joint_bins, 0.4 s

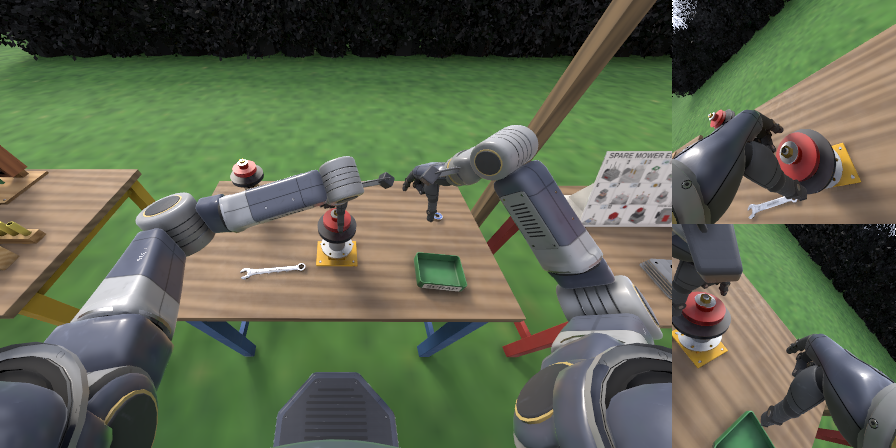R joints 51 67 -60 102 59 -86 16, 526 -209 1068, 0 0 -100, 94 34 0, 70, tips 15 -11 123, 16 104 124, 6 43 74, -10 40 66, -22 39 60. L joints 10 77 -79 88 39 -97 82, 535 0 1014, 0 0 -100, -98 -21 0, 64, tips 15 9 124, 16 -97 126, 6 -43 74, -10 -40 66, -21 -39 60. Torso joints 618. Base. Head 0 50. Camera 112 -1 1475, 64 0 -77, 0 -100 0

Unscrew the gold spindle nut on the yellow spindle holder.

128 128 128 128 128 128 128 186 128 128 128 128 128 128 128 128 128 128 128 128 128 128 128 142 135 133 142 142 141 99 144 127 125 128 128 128 128 128 128 128 128 128 128 128 128 128 127 128 128 128 128 128
